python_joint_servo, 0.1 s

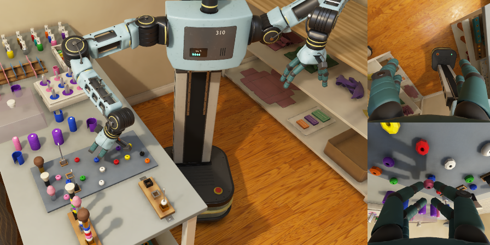R joints 85 71 -107 108 68 -97 65, 377 -433 66, -21 -45 -87, 91 -42 0, 16, tips 18 -16 131, 19 16 131, -19 12 129, -19 -12 129. L joints -9 130 31 111 -47 90 -54, 385 276 361, 0 0 -100, 0 -100 0, 112, tips 19 66 131, 19 -66 131, -19 -66 131, -19 66 131. Torso joints 694. Base. Camera 1333 -246 1076, -73 10 -68, 10 99 4
right.servo_j([1.484, 1.244, -1.862, 1.884, 1.195, -1.700, 1.132])
right.gripper.move(0.016)
right.move_thumb(0.018, -0.016, 0.131)
right.move_index(0.019, 0.016, 0.131)
right.move_middle(-0.019, 0.012, 0.129)
right.move_ring(-0.019, -0.012, 0.129)
left.servo_j([-0.166, 2.264, 0.540, 1.941, -0.826, 1.574, -0.945])
left.gripper.move(0.112)
left.move_thumb(0.019, 0.066, 0.131)
left.move_index(0.019, -0.066, 0.131)
left.move_middle(-0.019, -0.066, 0.131)
left.move_ring(-0.019, 0.066, 0.131)
torso.move(0.694)
base.move(0.000, 0.000, 0.000)

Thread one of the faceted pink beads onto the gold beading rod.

right.servo_j([1.510, 1.072, -1.823, 1.809, 1.222, -1.746, 1.085])
right.gripper.move(0.000)
right.move_thumb(0.018, -0.013, 0.130)
right.move_index(0.019, 0.011, 0.130)
left.servo_j([-0.163, 2.262, 0.540, 1.943, -0.826, 1.576, -0.944])
